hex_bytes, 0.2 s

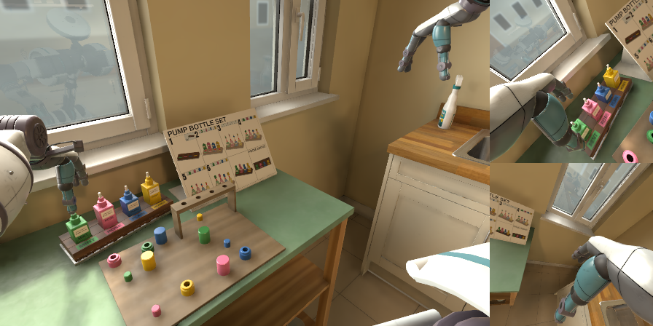R 499 135 814, 0 100 0, -24 0 97, 119, tips 21 -14 152, 30 130 154, 6 130 155. L -458 405 620, -1 100 6, 32 6 -95, 100, tips 21 1 153, 34 -117 155, 9 -122 155. Base. Camera 1455, -1 46 89, 100 2 0

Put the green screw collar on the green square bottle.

8008008008008008000008008008008008008008008008009758BD8287EE7D15E44E98017AF8047FF862804800853800800800800
